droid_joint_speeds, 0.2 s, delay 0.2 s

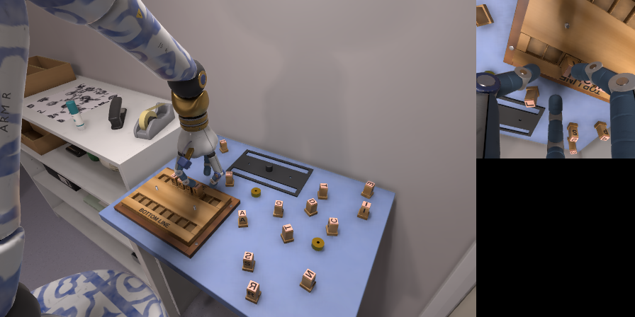R joints -19 27 -5 109 3 45 -73, 480 115 80, -1 0 -100, 7 100 0, 41, tips 0 -29 146, 25 14 146, -25 14 146. Torso joints 513. Base. Camera 131 -263 510, 64 49 -60, 57 -82 -6

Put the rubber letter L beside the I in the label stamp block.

[0.34, 0.29, -0.20, -0.49, 0.18, 0.21, 0.27, 0.71, 0.000, 0.000, 0.000, 0.000, 0.000, 0.000, 0.000, 0.000, 0.000, 0.000, 0.000, 0.000, 0.00]
